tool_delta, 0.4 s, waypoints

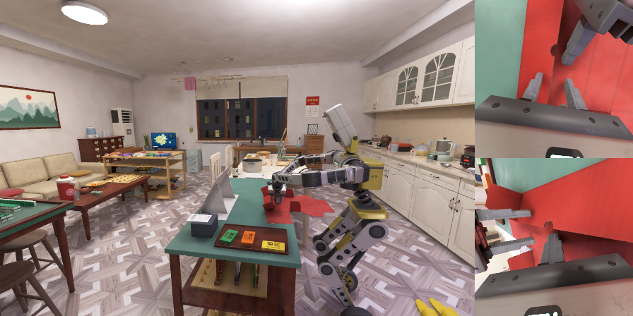R 278 556 1300, -22 71 -67, -11 66 74, 0. L 251 533 1251, 2 94 35, 99 3 -13, 44. Base. Camera 1353, 0 18 98, 100 1 0

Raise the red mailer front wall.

R493517519496498501501 L494502515495499499499 B500500500
